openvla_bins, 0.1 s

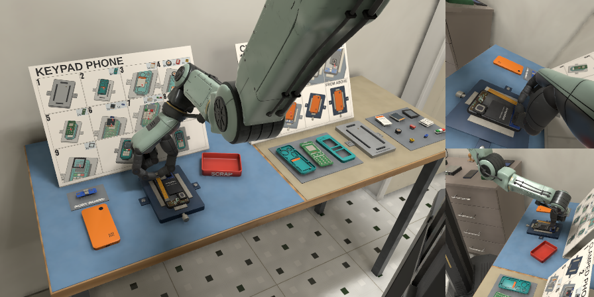R -170 74 969, 5 89 45, -92 21 -32, 0, tips 23 43 130, 24 67 131, 8 54 75, -14 52 67. Camera 682, 7 -80 -60

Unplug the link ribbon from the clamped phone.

128 126 127 128 128 128 0 128 127 128 128 128 128 128 127 129 128 128 129
